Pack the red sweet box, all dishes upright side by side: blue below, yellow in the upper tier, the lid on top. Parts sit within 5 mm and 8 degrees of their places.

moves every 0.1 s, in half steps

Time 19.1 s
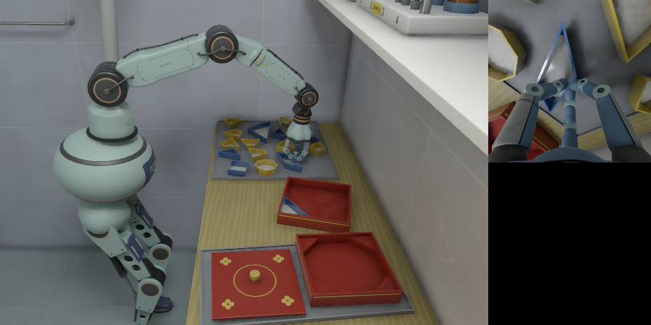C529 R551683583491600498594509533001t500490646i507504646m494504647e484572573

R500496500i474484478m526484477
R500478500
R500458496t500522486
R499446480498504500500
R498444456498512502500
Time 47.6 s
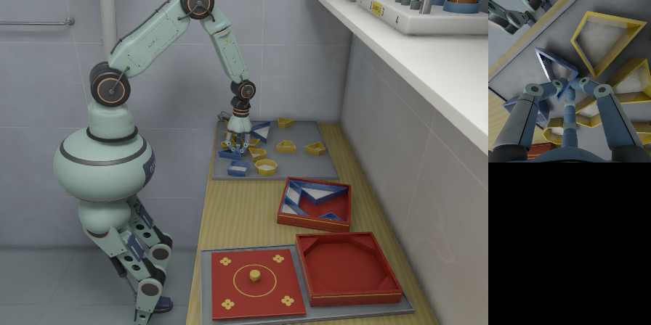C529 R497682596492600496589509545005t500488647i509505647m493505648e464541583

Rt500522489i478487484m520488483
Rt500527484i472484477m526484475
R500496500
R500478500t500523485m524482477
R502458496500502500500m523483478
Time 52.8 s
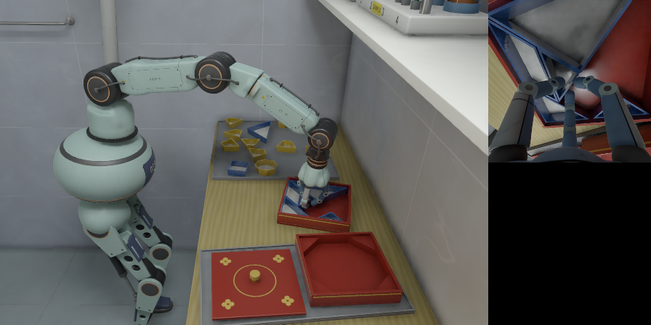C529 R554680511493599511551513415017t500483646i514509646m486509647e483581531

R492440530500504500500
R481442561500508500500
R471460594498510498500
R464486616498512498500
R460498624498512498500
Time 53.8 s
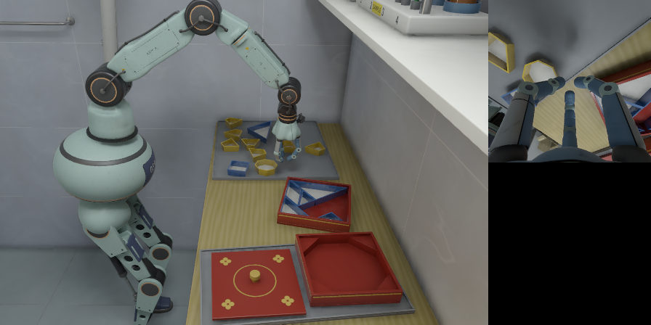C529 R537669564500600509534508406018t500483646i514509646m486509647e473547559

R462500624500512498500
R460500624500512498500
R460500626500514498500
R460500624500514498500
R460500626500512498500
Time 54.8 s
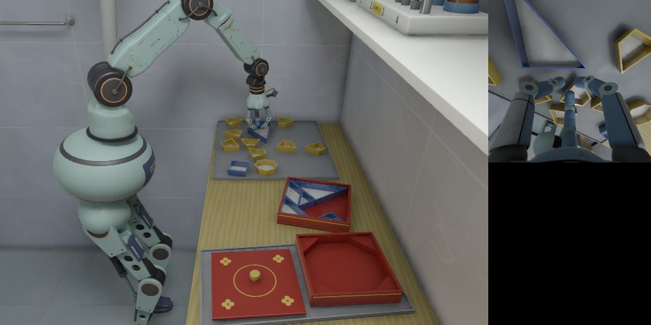C529 R517670630506600505512504401018t500483646i514509646m486509647e462544594

R480522569
R486520547
R493512522
R496504506
hold
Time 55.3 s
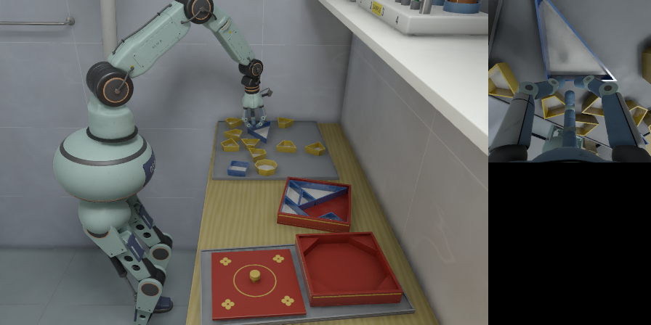C529 R514674641507600505510504401018t500483646i514509646m486509647e461548601

hold
R504512500t500498500i502501500m498501500
R506526502
R506530502498500500500
R502528502
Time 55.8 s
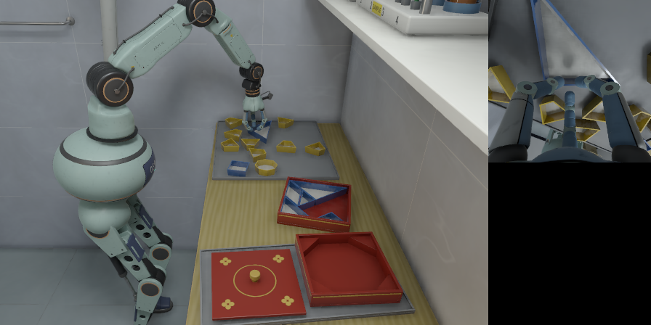C529 R515678642507600505510504401021t500481646i516509646m484510647e463551602

R500524502
R500520500
hold
R500504498
hold
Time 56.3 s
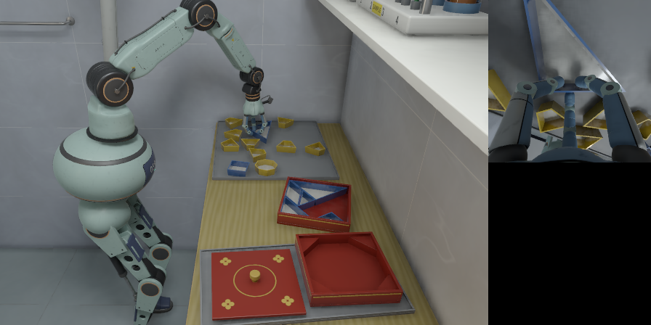C529 R515682642507600504510504401022t500481646i516510646m484510647e464554603

R500500500
Rt500504500i496498500m504497500
hold
Rt500504500i496497500m505497500
Rt500504500i496497500m505497500
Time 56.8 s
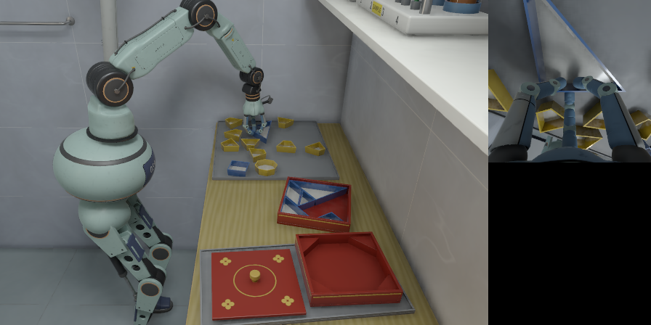C529 R515682642507600504510504401013t500485646i512507647m488507647e464554603

Rt500504500i496497500m505497500
Rt500504500i496498500m501500499
Rt500504500i495498500m500500499
Rt500505500i495497500
Rt500499500i495497500
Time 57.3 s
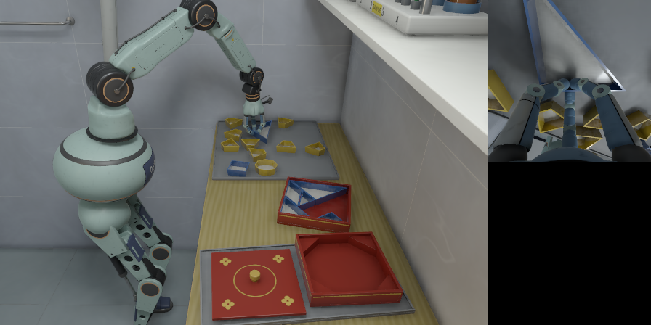C529 R515682642507600504510504401004t500491647i507504647m489507647e464554603

Rt500503498i495497496m506497497
Rt500509495i487493491m514492492
Rt500513493i484491488m518490489
R500496500t500513493i483491488m518490489
R500476500t500514492i481490486m519489487
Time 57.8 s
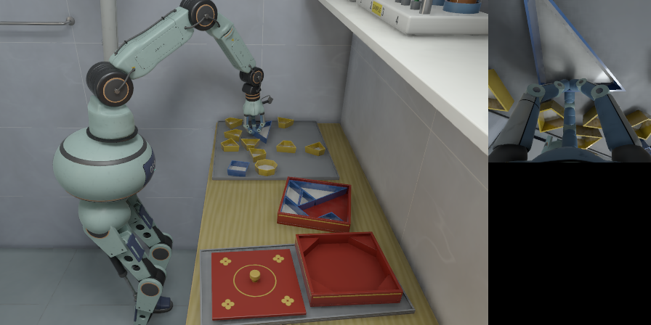C529 R515682642507600504510504401000t500493645i506503646m491505646e464554603

R500454498t500514491i481490485m520489486
R505438486i480489485
R512438465t500516490i479489483m521488484
R526458431502502500500t500518489i476488481m523486483
R539484400502502498500t500520487i474487478m525485480
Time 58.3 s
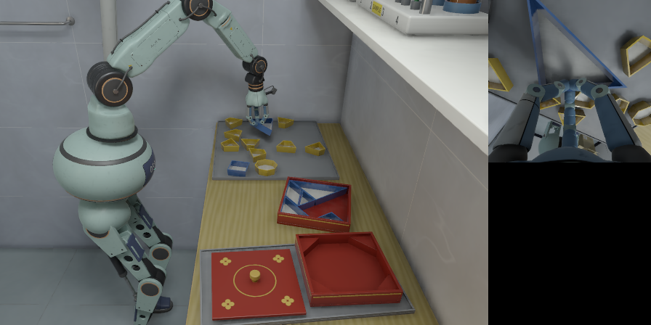C529 R519669631507600505510505401000t500493645i506502646m492505645e461545596

R546498383502502496500
R544500382
R546502379502502498500
R546502379502502496500
R546502379502502496500
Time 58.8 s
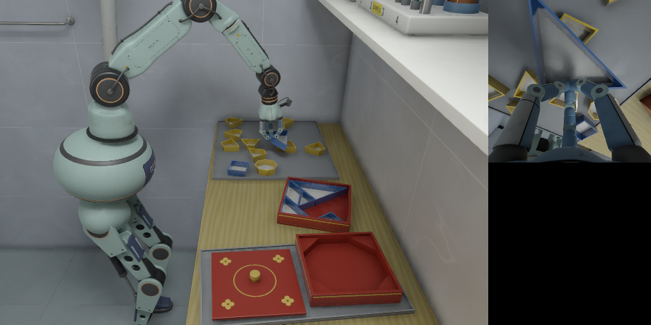C529 R531669598510599507508506401000t500493645i506502646m492505645e467543579

R546500381502502496500
R546502379
R546502379500502496500
R546502379502502496500
R544500382502502496500
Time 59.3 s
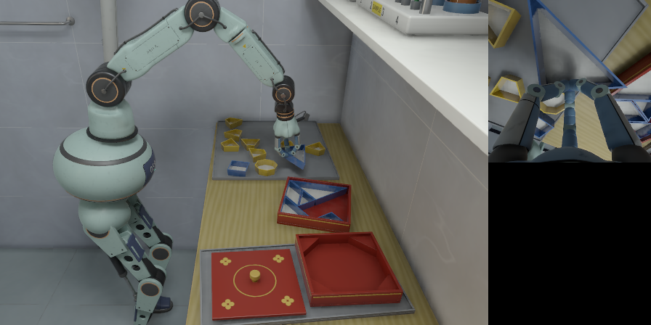C529 R544670566513599509507508401000t500493645i506502646m492505645e472546562

R544502382502502496500
R546500379502502496500
R546502381500502496500
R546502381500502496500
R546500379502502496500
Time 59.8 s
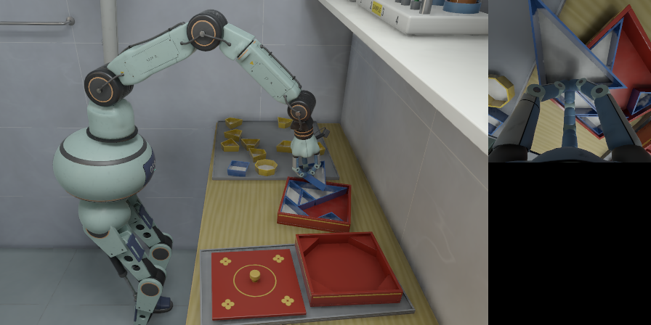C529 R555670536515598510506510401000t500493645i506502646m492505645e477556545

R544500380502502496500m525485481
R542502388502502496500
R541502396500502496500
R530500422500502496500
R519498449
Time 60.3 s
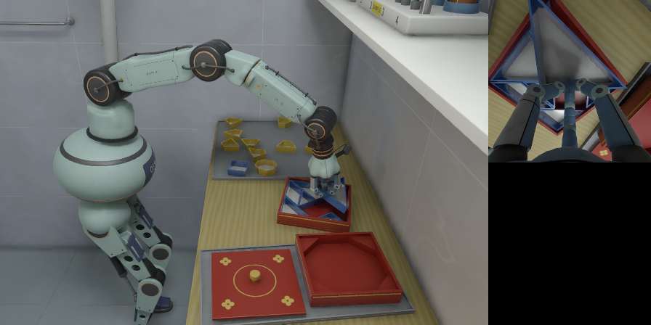C529 R566671507518598512504511401000t500493645i506502646m492505645e480573530

R509498474
hold
hold
hold
hold
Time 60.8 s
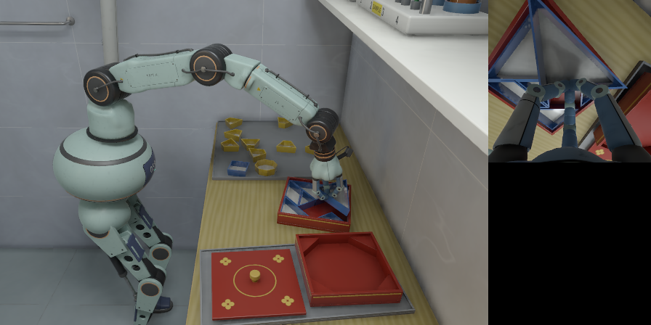C529 R567671505518598511504511401000t500493645i506502646m492505645e481576528

R502508498510504491500
R504518496515508485500
R502524496511508487500
R500526498506504494500
R500530500
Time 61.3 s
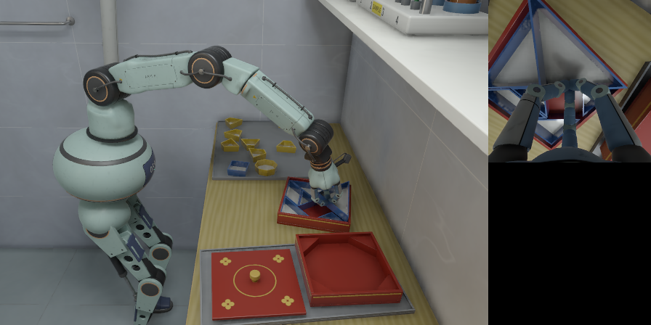C529 R567677504526595518500519402000t500493645i506502646m492505645e480577525

R500530500
R500528500
R500524500
R500516500
hold
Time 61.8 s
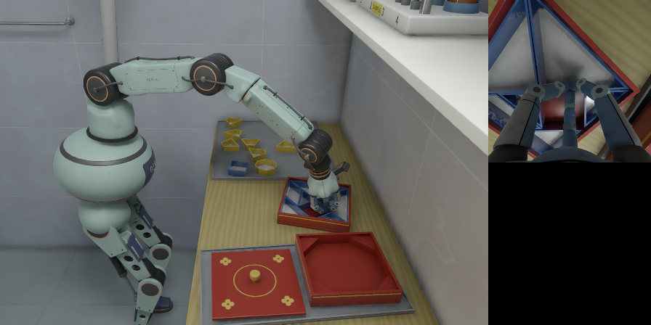C529 R567683504526595518500519402000t500493645i506502645m492505645e481582525

hold
hold
R500500500t500510494i486493490m513492492
Rt500501500i499500500m501500500
Rt500498500i502501500m498501500
Rt500496500i503502500m497502500
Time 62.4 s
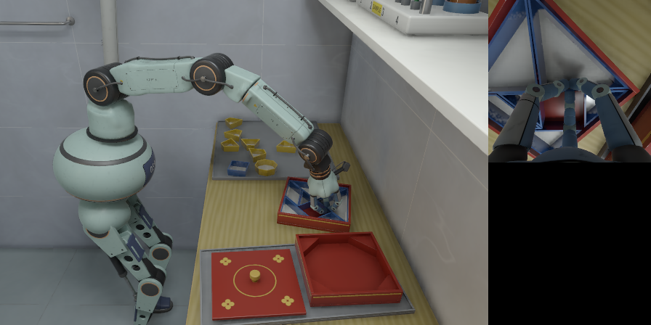C529 R568683504527595518500519402004t500491646i508503646m490506646e481582525

Rt500493500i508505500m493504500
Rt500491500i509507500m492504500
Rm495503501
Rt500497501i503503501m499500501
R500488500
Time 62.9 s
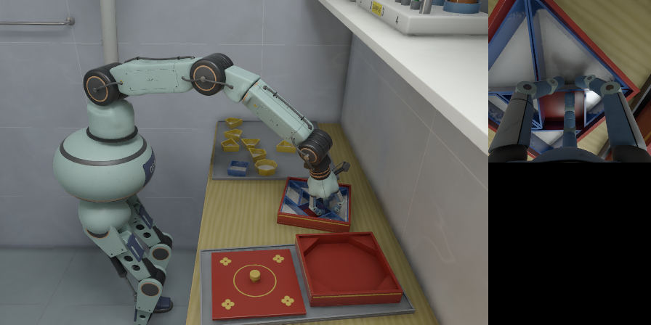C529 R567683504527595518500519402022t500482646i516509646m483510646e481582525

R500464500
R491446510498488500500
R475440525496468502500
R464448540494446504500
R455472550494432504500
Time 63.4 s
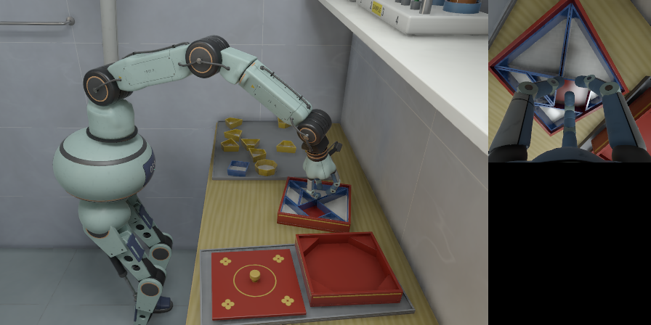C529 R562669511520596522528516405021t500482647i516509647m484509646e478570527

R449492557494426504500
R447500559492424504500
R447500559492424504500
R449500559492424504500
R449500559492424506500
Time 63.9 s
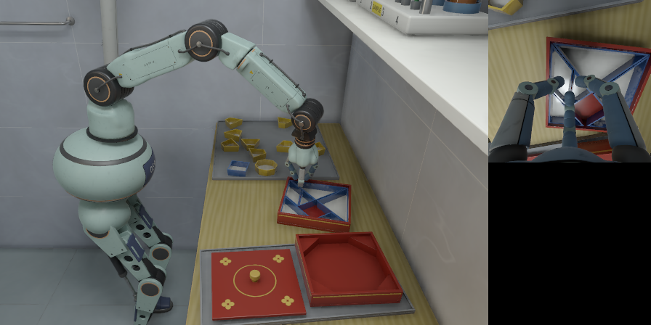C529 R547669526500598522583512446021t500482647i516509647m484509646e477561535

R449500559492424506500
R449500559492424504500
R447502559494424500500
R447500559494424498500
R447500561494424496500
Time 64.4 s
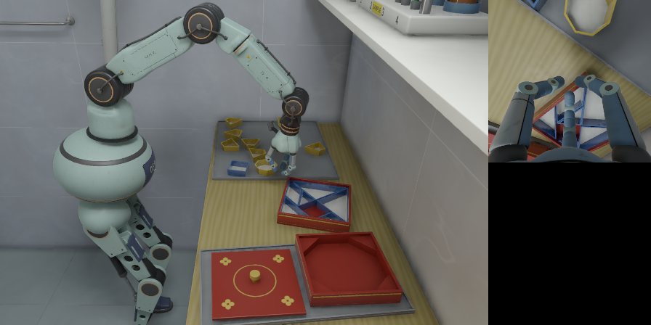C529 R532669542488599510598511514021t500482647i516509647m484509646e475552547

R447500561496426494500
R447500559496426494500
R447500557494424494500
R447500559494424494500
R445502561496426494500
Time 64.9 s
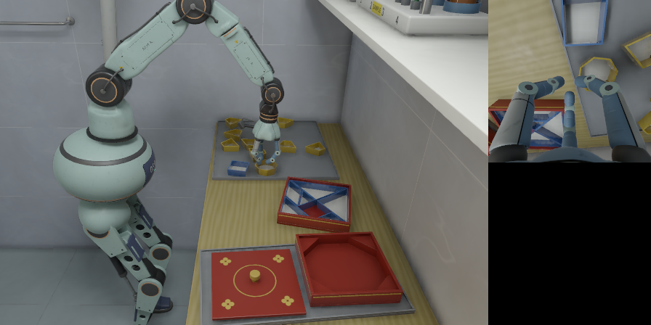C529 R519669556491600498570508571021t500482647i516509647m484509646e467541559

R441504563496426494500
R439508563496434494500
R439514565498448496500
R449518557498466498500
R460518542498482500500
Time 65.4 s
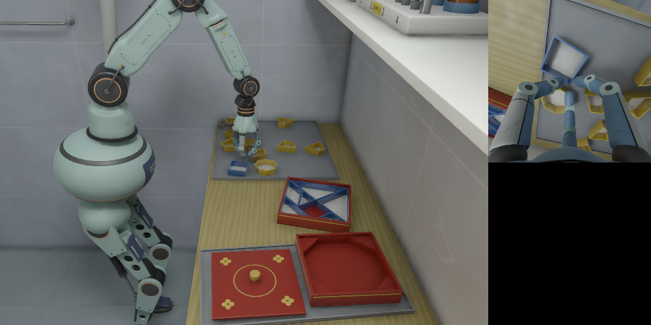C529 R503672574499600491522509597021t500482647i516509647m484509646e461534570

R477514525500494500500
R491506510
hold
hold
hold
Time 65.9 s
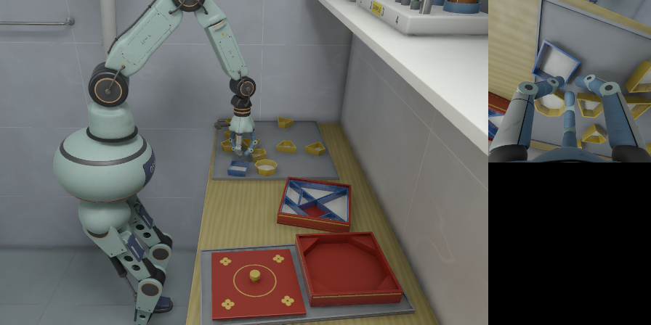C529 R501673576499600492521508597021t500482647i516509647m484509646e460534572

R498512500500500502500t500499500
R496524500
R498528500
R498526500
R500522500
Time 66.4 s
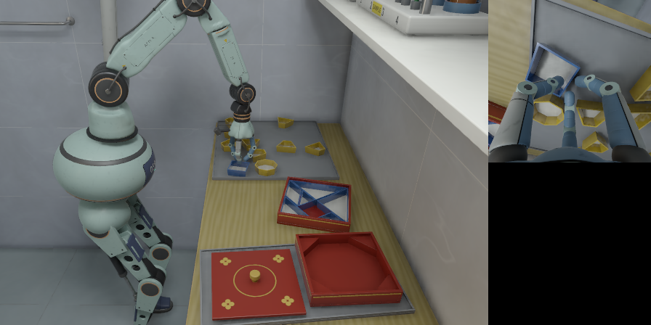C529 R500680576498600492521509597021t500481647i516509647m484509646e464538573

R500518500i501500500
R500510500
R500504500
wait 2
Rt500506500i495497500m504498500
hold
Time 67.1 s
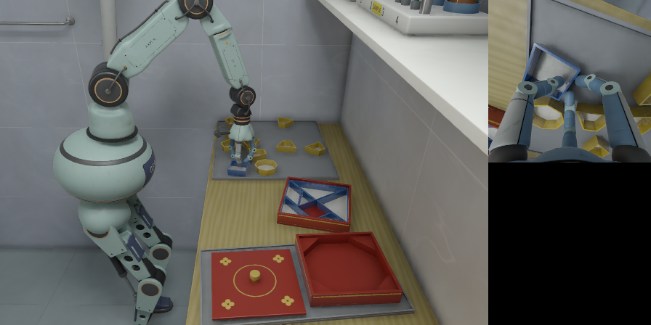C529 R500681577498600492521509597021t500481647i517509647m484509646e465540573

Rt500506500i495497500m504498500
Rt500506499i494497499m504498500
Rt500506500i494497500m504498500
Rt500503500i495497500m504498500
Rt500499500i499499500m504497500
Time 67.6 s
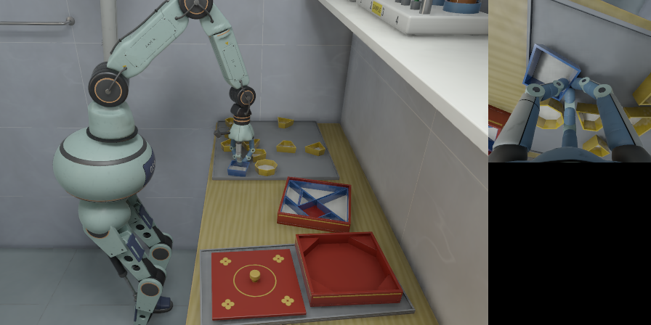C529 R500681576498600492521509597006t500490647i509506648m490506647e465539573

Rm505497500
Rm505496499
Rt500507497i492495496m506496496
Rt500516492i481489488m515490488
Rt500523486i473484479m524486479
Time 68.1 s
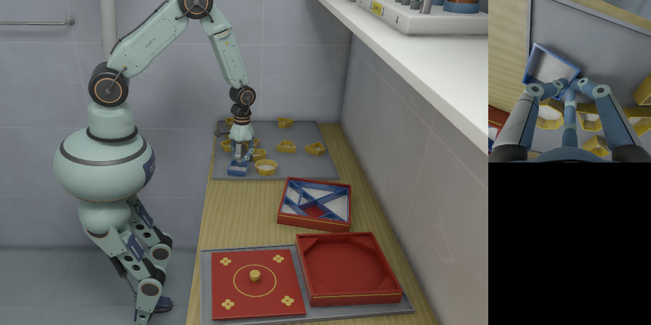C529 R500681576498600492521509597001t500490647i506504646m494504646e465540573

R500496500t500524485i473484477m526484477
R500478500i473484477
R502460498500498502500
R511448485500494502500
R526448467500488500500
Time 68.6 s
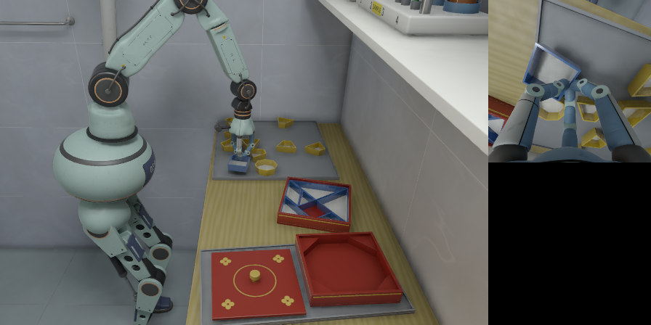C529 R501674575497600492519509598000t500491646i505504646m495504646e461535571

R547464440498480498500
R562484419498474500500
R571496408498472500500
R575500406498470498500
R575502404498468498500
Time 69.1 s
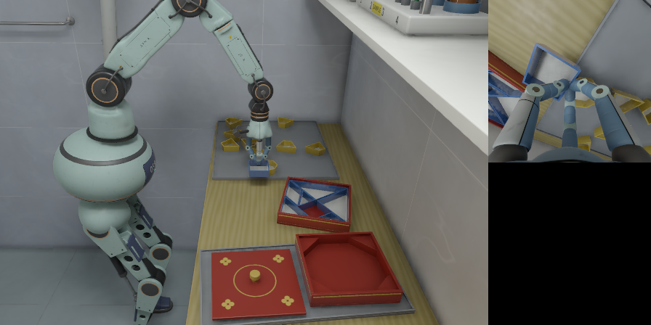C529 R518669554500600491496509600000t500491646i505504646m495504646e464537560

R573502406498468498500
R573502406496470498500
R573500406496470498500
R573500406498468498500
R573500408498470498500
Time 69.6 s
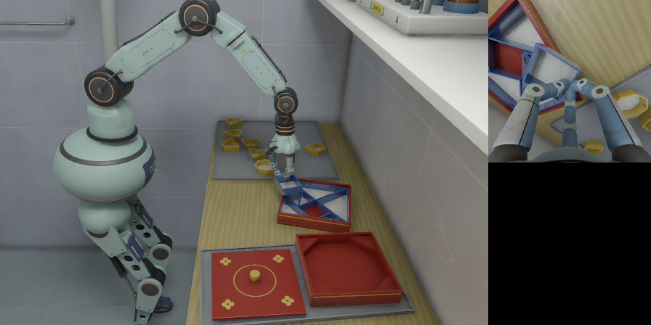C529 R538670528503600491467510594000t500491646i505504646m495504646e472548547

R570502412498472498500
R562502421498474498500
R545500442498480498500
R530500462498486498500
R513500483
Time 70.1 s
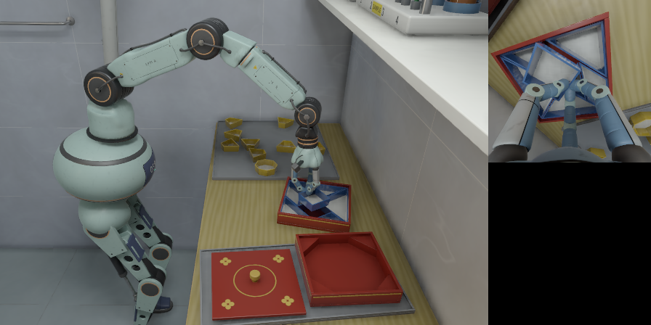C529 R552670510505599491448511585000t500491646i505504646m495504646e478561538

R504500496
hold
hold
R502502500508500506500
R504506498519498511500
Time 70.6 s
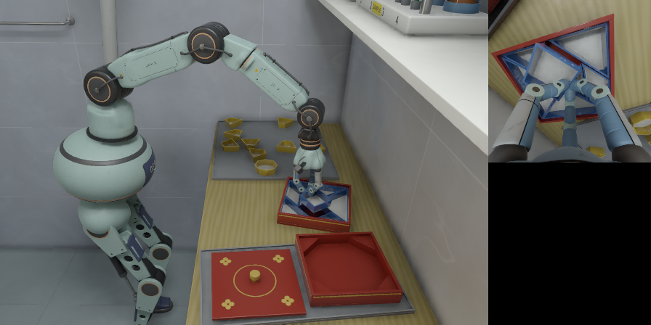C529 R553671509503600495447506585000t500491646i505504646m495504646e479563537

R504514496521498513500
R504520496519498511500
R502524500
R500526500
R500524500500500500500
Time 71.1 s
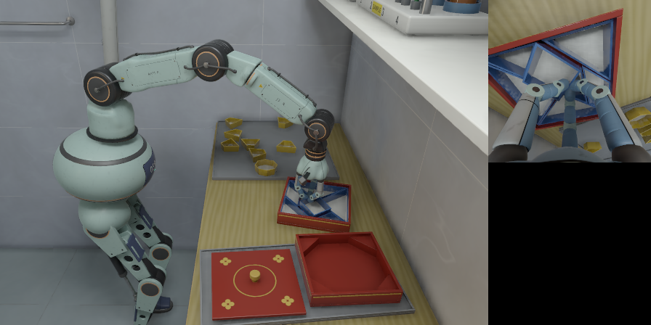C529 R553677509497600505446494584000t500491646i505504646m495504646e482574532

R500522498
R500514498
R500504500
hold
hold
Rt500517490i479487484m520488485
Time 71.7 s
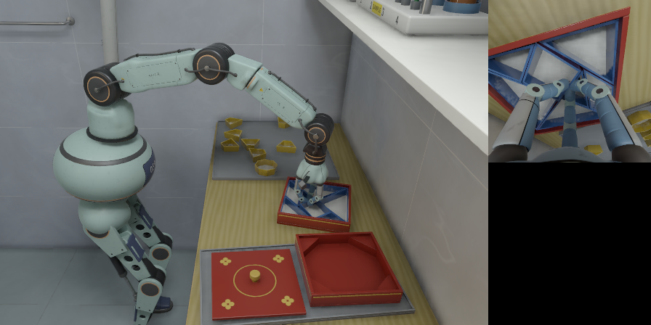C529 R553679509496600505446494584000t500491646i505504646m495504646e482576532

Rt500506497i492495496m507496496
Rt500499500i501500500m499500500
R500502500t500497500i503502500m497501500
Rt500496499i504502499m496502499
Rt500494499i507504500m494503500
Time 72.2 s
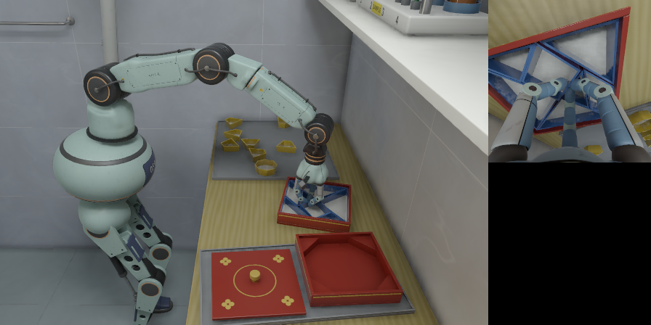C529 R553679509496600505446494584006t500486646i508506645m491505645e482576532

Rt500494500i507503501m494503501
Rt500498500i507503501m494503501
R500498500i506502501m495503501
R500488500t500501500i505502501m495502501
R500472500i502501501m498501501
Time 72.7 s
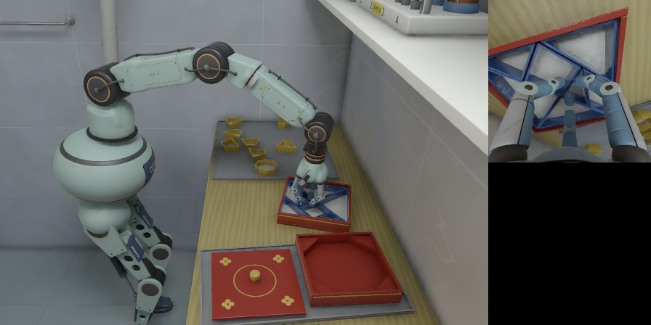C529 R553677509496600505446494584020t500483646i516509647m484509647e482576532

R500456500i499500500m500499500
R498450500i498499500m502499500
R500456500
R500472500
R500486500
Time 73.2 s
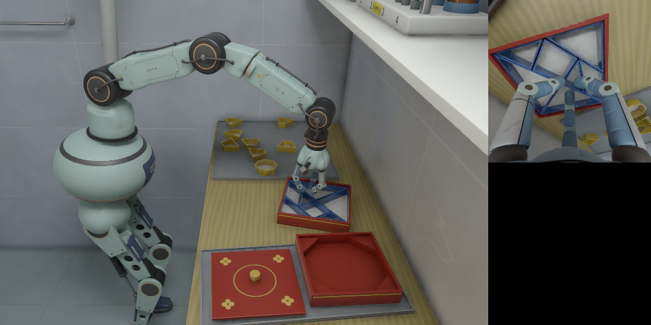C529 R553667509497600505446494584018t500483646i514508647m486508647e480569533

hold
hold
hold
R497500488500518496500t500488500i511506500m489506500
R495500472502538492500t500482500i516509500m484509500
R490498458501554490500
